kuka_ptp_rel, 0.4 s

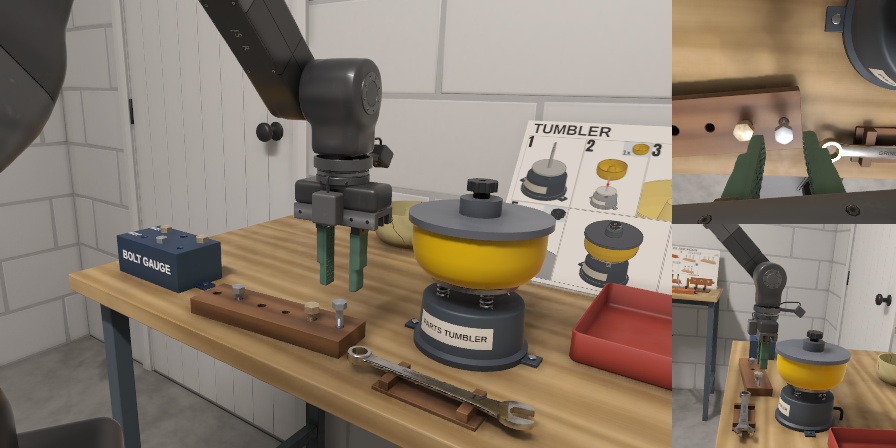R joints 52 37 97 0 46 1, 284 -391 90, 0 0 -100, -80 -60 0, 31. Torso joints 464. Base. Camera -278 -151 318, 89 -37 -25, -38 -93 1

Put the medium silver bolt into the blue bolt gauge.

PTP_REL {A1 -0.08, A2 2.50, A3 1.04, A4 0.02, A5 -3.53, A6 0.30}
